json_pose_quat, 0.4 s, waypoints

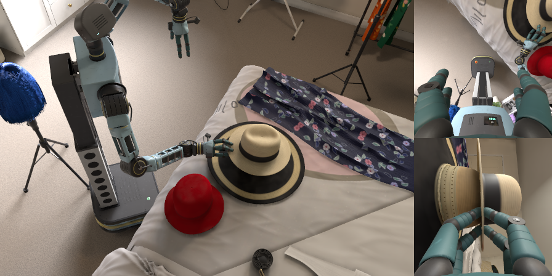R 560 -351 961, 94 -33 9, -9 3 100, 0, tips 18 -6 131, 19 6 129, -19 6 130, -19 -6 130. L 412 -2 1349, 0 0 -100, 0 -100 0, 112, tips 19 66 131, 19 -66 131, -19 -66 131, -19 66 131. Camera 72 -1253 2389, 22 56 -80, 95 -32 4
{"right": {"position": [0.560, -0.351, 0.961], "rotation": [0.603, 0.550, 0.389, 0.428], "gripper": 0.000, "thumb": [0.018, -0.006, 0.131], "index": [0.019, 0.006, 0.129], "middle": [-0.019, 0.006, 0.130], "ring": [-0.019, -0.006, 0.130]}, "left": {"position": [0.412, -0.002, 1.349], "rotation": [0.001, -1.000, 0.000, 0.001], "gripper": 0.112, "thumb": [0.019, 0.066, 0.131], "index": [0.019, -0.066, 0.131], "middle": [-0.019, -0.066, 0.131], "ring": [-0.019, 0.066, 0.131]}}

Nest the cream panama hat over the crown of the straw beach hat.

{"right": {"position": [0.581, -0.310, 0.964], "rotation": [0.676, 0.596, 0.286, 0.326], "thumb": [0.019, 0.019, 0.116], "index": [0.019, -0.032, 0.097], "middle": [-0.019, -0.031, 0.099], "ring": [-0.019, 0.031, 0.100]}, "left": {"position": [0.412, -0.001, 1.349], "rotation": [0.000, -1.000, -0.001, 0.001]}}
